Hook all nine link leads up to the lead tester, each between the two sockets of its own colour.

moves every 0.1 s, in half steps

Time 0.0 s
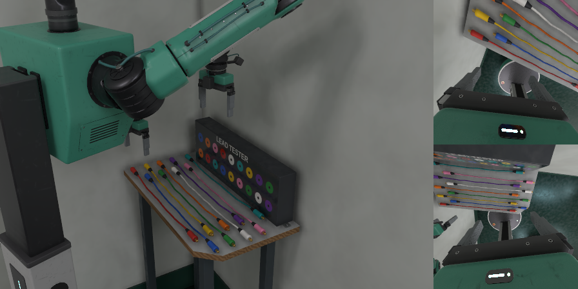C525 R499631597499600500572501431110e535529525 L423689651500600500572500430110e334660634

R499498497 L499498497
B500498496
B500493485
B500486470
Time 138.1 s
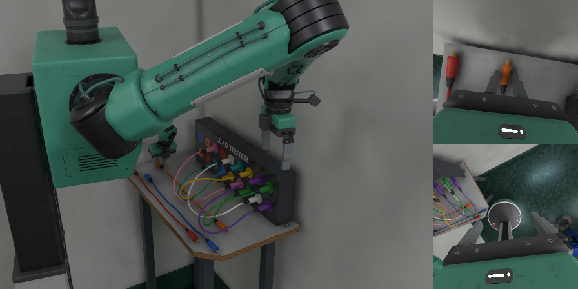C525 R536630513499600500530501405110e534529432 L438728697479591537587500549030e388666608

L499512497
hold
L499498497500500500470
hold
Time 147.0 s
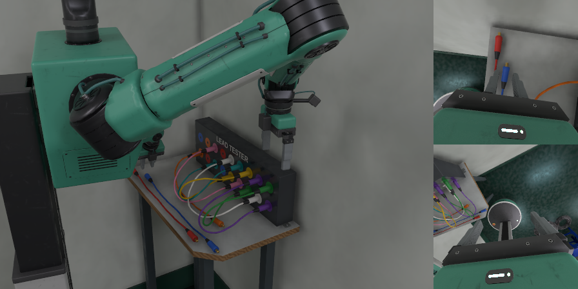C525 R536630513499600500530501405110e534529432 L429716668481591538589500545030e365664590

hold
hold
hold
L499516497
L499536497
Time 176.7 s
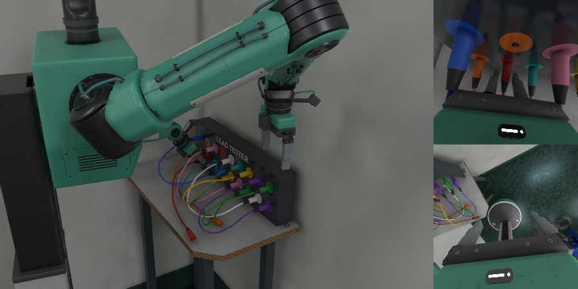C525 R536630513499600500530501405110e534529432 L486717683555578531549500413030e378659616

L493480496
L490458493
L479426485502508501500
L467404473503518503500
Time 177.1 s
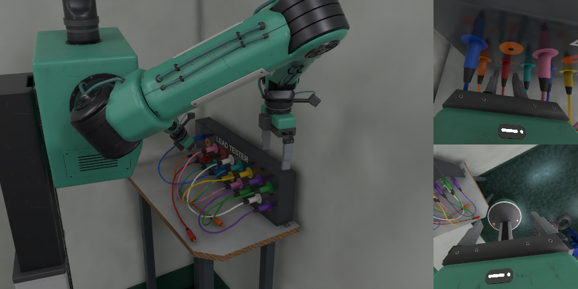C525 R536631513499600500530501405110e534529432 L482706681555578530546501411030e373656617

L464396449503532505500e429438532
L467402423505544506500
L481428393505550506500
L494456372504552508500
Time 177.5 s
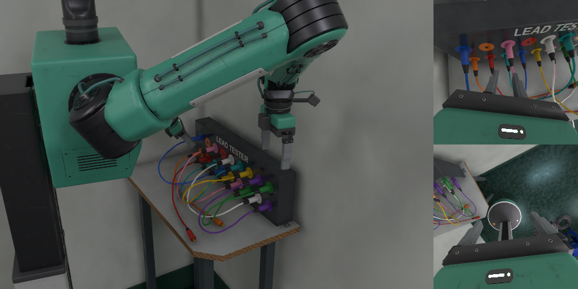C525 R536630513499600500530500405110e534529432 L477689663558580514516506401030e358642623

L501480362504552508500
L502492360505550506500
L500498360505548506500
L499502361503546505500e502490513
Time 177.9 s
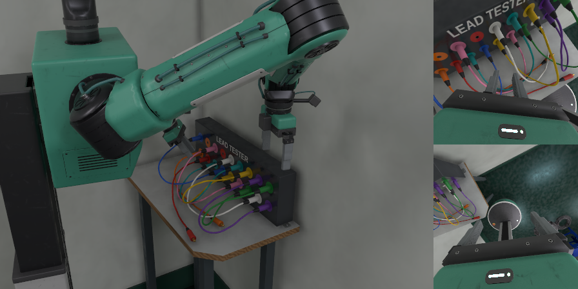C525 R536631513499600500530500405110e534529432 L477687638557582499485509402030e354636625

L499504363503546505500e512496514
L499506363503546505500e522502517
L497508363504546508500e530508518
L496512365504546508500e538520514
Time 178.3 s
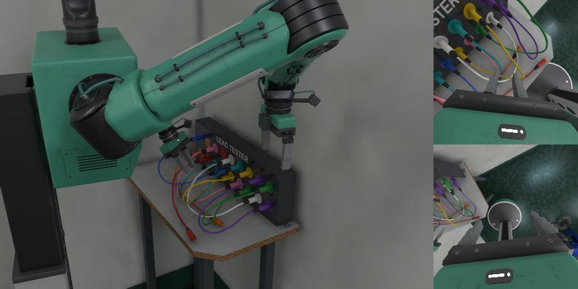C525 R536630513499600500530500405110e534529432 L477689606549586482449511414030e357636628

L494518364505548506500e544530505
L492526365503548505500e549542496
L487542372505548506500e550548486
L486562385504550508500e552552481
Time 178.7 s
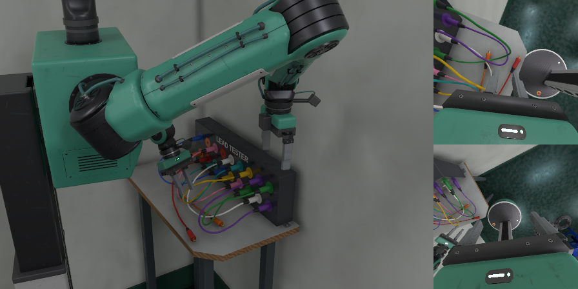C525 R536630513499600500530500405110e534529432 L475697579536588470423511437030e366644627

L490582405504550508500
L497592430503544505500
L509576463503532505500
L519548487501518503500
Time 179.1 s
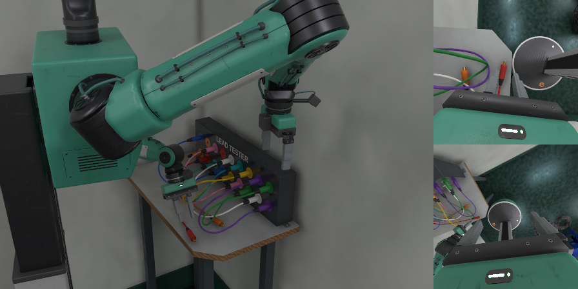C525 R536630513499600500530501405110e534529432 L476714567523590464408508461030e377653624

L515520498
hold
L498498499500500500500
hold
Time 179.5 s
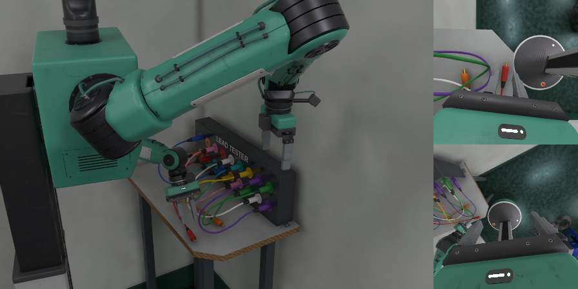C525 R536630513499600500530501405110e534529432 L478716567523590464408508463030e380654623

L498502499
L500518500
L502538501
L501550503
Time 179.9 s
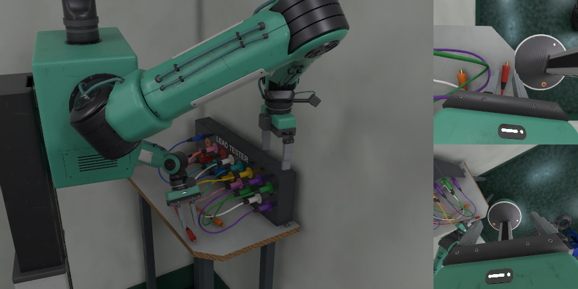C525 R536631513499600500530501405110e534529432 L478722568523590464407508463030e380655622

L499550502e504514480
L500540500
L498528499
L498514499
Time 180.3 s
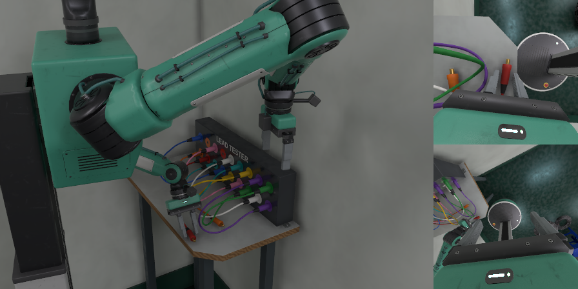C525 R536630513499600500530501405110e534529432 L478730568523590463408508463030e381657619

hold
hold
L499498497500500500470
hold
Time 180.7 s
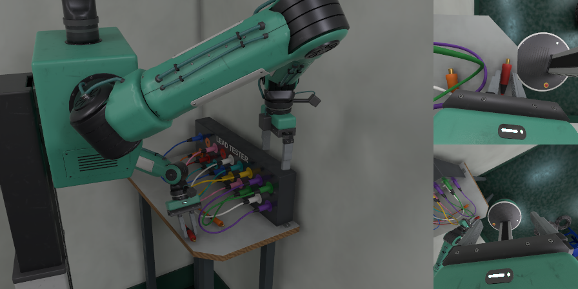C525 R536630513499600500530501405110e534529432 L478730568523590463408508463019e381657619

hold
hold
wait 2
L489482501501496498500
L480462504500490500500
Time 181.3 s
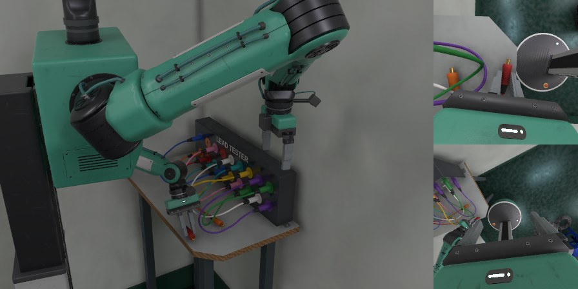C525 R536631513499600500530501405110e534529432 L478729568523590464408509462018e380657619

L475430513500476500500
L478402524499460502500e444472504
L479394546497450501500e436466503
L480402569497444501500e436460505
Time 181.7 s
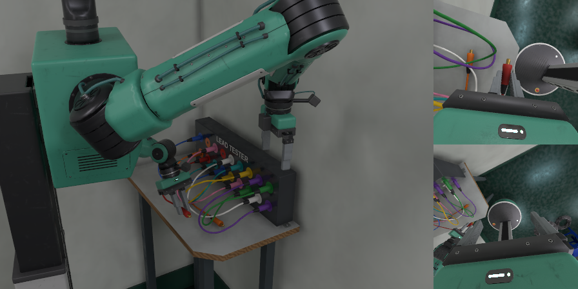C525 R536630513499600500530501405110e534529432 L472708576533590471424507436018e368650621

L483418587497442501500e440458504
L489432597497440501500e449466497
L498446606497440501500e461476492
L506456615497440501500e474490488
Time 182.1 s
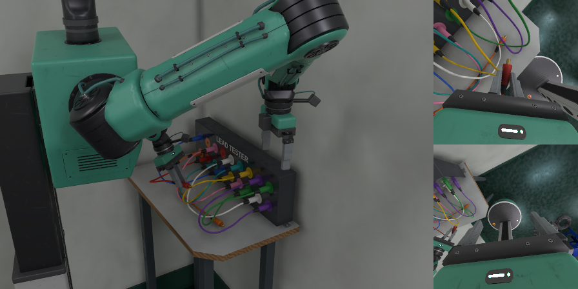C525 R536630513499600500530501405110e534529432 L471694597541590485458504409018e357643621

L518470623498440499500
L528482626499440502500
L543490624499442502500
L552498621499444502500
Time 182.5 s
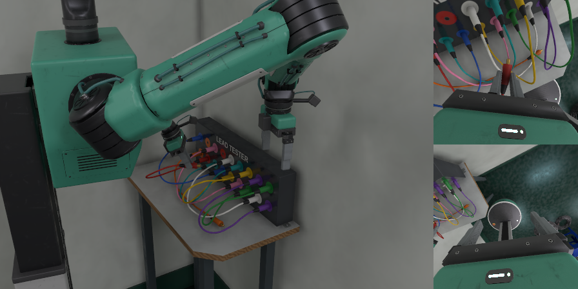C525 R536630513499600500530501405110e534529432 L478691623543590502499502400018e359646619

L562504616497444501500
L567510609498446499500
L567518601500450500500
L562524589500454500500
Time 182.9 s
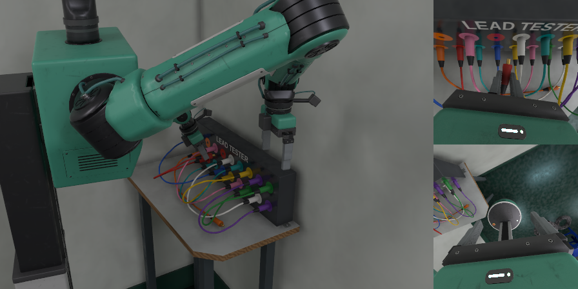C525 R536630513499600500530500405110e534529432 L492694647539591516537500407018e377656619

L545526564499466502500
L529524536500480500500
L512514514502490501500
hold
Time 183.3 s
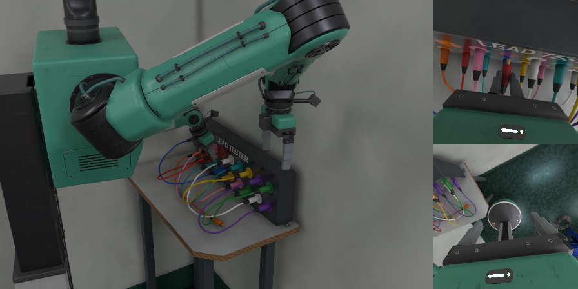C525 R536630513499600500530500405110e534529432 L498699654536591521550501413018e387660618

hold
hold
L500498500501500498500
L503496503501498498500
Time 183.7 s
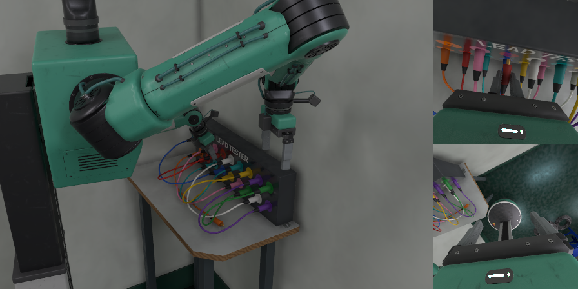C525 R536630513499600500530501405110e534529432 L498699654537590522550500413018e388660618

L507496504501498498500
L512496508501498498500
L518496510
L520496510
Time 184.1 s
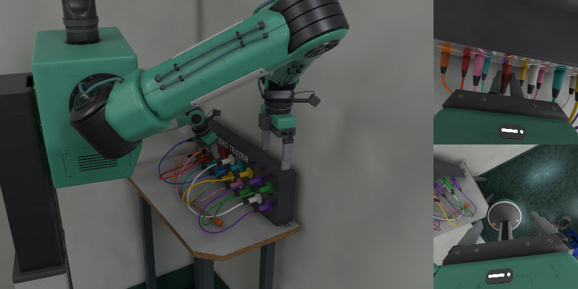C525 R536630513499600500530501405110e534529432 L500698656537590522551500414018e390661618

L521496513
L521498513
L519498512
hold
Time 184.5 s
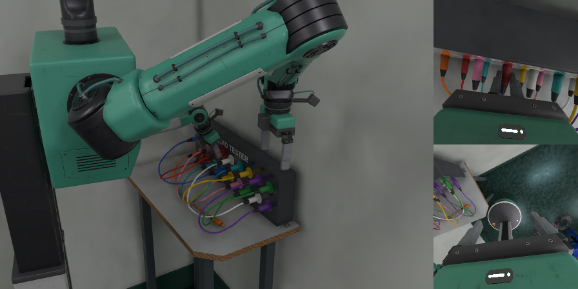C525 R535630512499600500530501405110e534529432 L502698657536591521551500414018e393661620

hold
L508498507
L503498503
L500498500
L496498499
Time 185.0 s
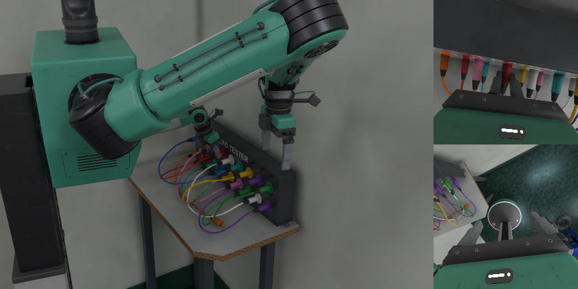C525 R536631513499600500530501405110e534529432 L502698657536591521551500414018e393661620

hold
hold
L499498497501500498525
hold
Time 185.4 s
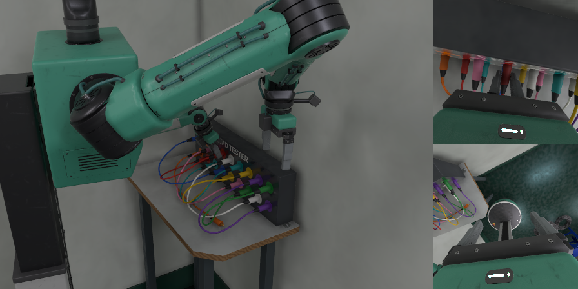C525 R536630513499600500530501405110e534529432 L502698657537590522551500414031e392661619

hold
hold
L495494496
L489478495500498500500
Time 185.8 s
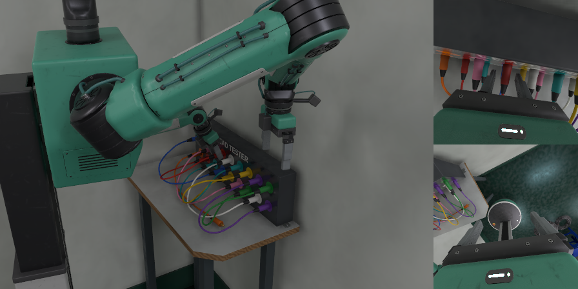C525 R536630513499600500530501405110e534529432 L502698657538590522551500414043e391661619

L480458490
L473440466502506501500
L473432439504516501500
L487448402504528501500
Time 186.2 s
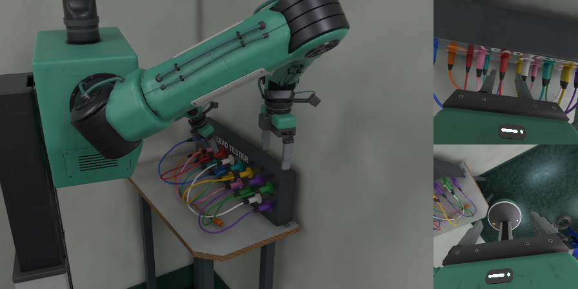C525 R536630513499600500530500405110e534529432 L497687650538590521547501412043e386659620

L502472373505538504500
L512488361507542504500e507510490
L516492362505542504500
L514494360505542504500
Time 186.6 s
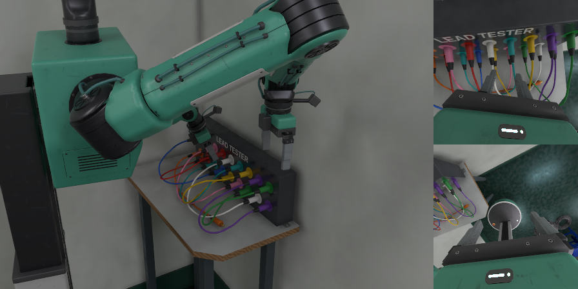C525 R536630513499600500530500405110e534529432 L498684626541590515524506403043e386660619

L514496360505542504500
L518500361506544502500
L520506362506544502500
L524516363505544504500
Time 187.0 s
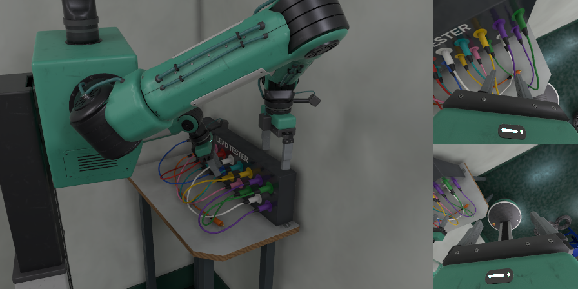C525 R536630513499600500530500405110e534529432 L503684594542591506489511401043e394663616

L526530368505544504500
L529558381505542504500
L528582398505542504500
L527604420505542504500
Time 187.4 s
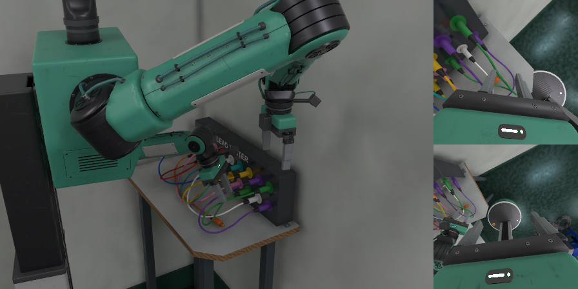C525 R536631513499600500530501405110e534529432 L508693571540592498462515409043e406668609

L528616444506538502500
L535620463504534501500
L537612476504530501500
L524592497502520501500
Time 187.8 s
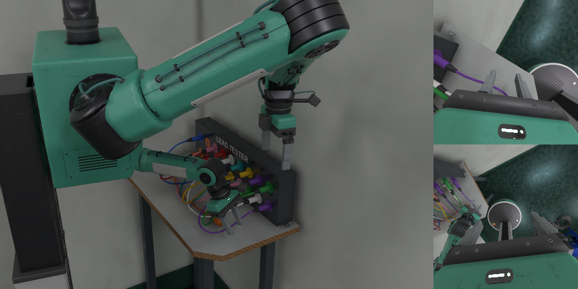C525 R536630513499600500530501405110e534529432 L517720559536593491436517425043e413670606

L505568518500510500500
L483536541
L466510554e465488531
L460498561
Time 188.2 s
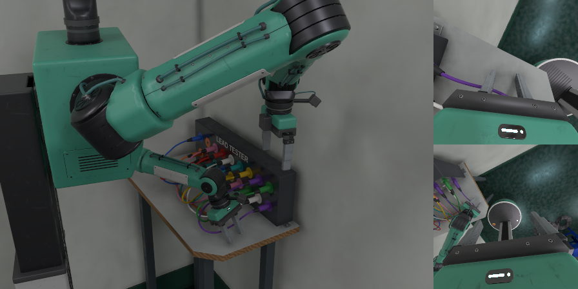C525 R536631512499600500530501405110e534529432 L516729564535593490433517428043e410668609

L459496563
L460498561
L463498560
L467498553
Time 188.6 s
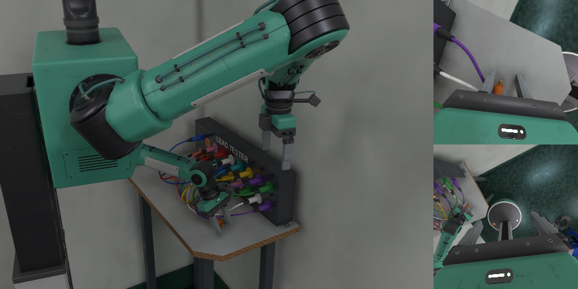C525 R536630513499600500530501405110e534529432 L506729579535593490433517428043e401663619

L472498542
L483500522
hold
hold
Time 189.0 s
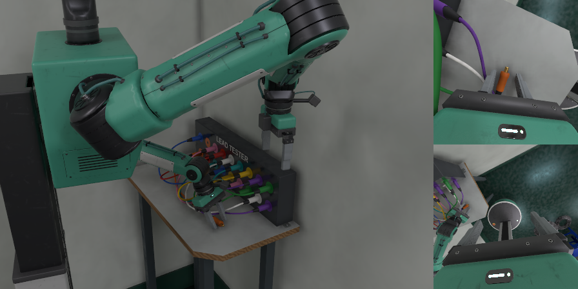C525 R536630513499600500530501405110e534529432 L503729584535593489433517428043e398660623

hold
hold
L496500507
L494500513
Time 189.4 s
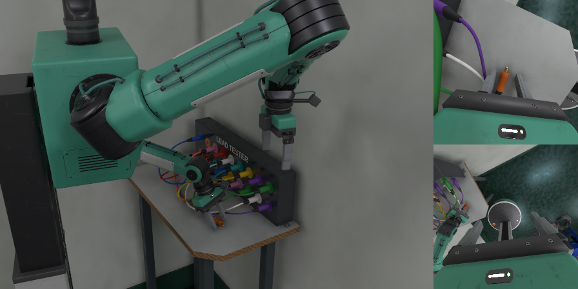C525 R536631513499600500530501405110e534529432 L503729584535593490433517428043e398660623

L493500515
L494500513501498503500
L495500509
hold
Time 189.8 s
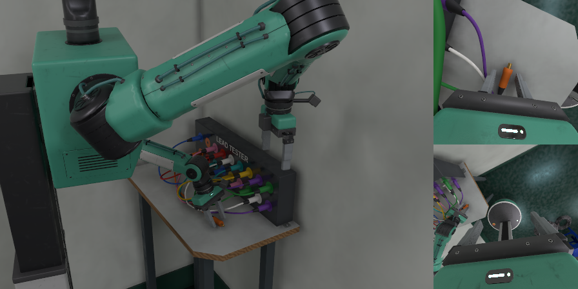C525 R536630513499600500530501405110e534529432 L502729587534593490433517427043e397659624

L497500501
L497500501501500498460
L497500501501500498460
L498500499500500500467
